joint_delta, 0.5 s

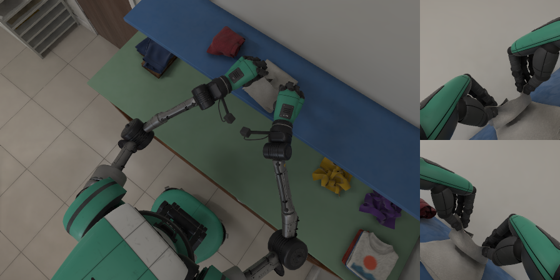R joints 76 29 -50 93 23 -43 42, 679 -32 508, 74 30 -59, 55 22 80, 0, tips 16 38 125, 21 49 125, 4 48 126, -13 47 122, -28 49 110. L joints 67 21 -35 92 24 -45 25, 685 49 513, 76 -30 -58, -54 22 -81, 0, tips 15 -38 125, 20 -51 126, 5 -49 126, -13 -47 122, -28 -49 109. Torso joints 302. Base. Camera 242 -71 1219, 21 17 -96, 61 -80 0

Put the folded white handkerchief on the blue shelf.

R449520511572447485534500t501521492i499489495m500494497l500500500 L445522510568476498521500t502481493i500511495m500506497r500500500l500499500 B500500500
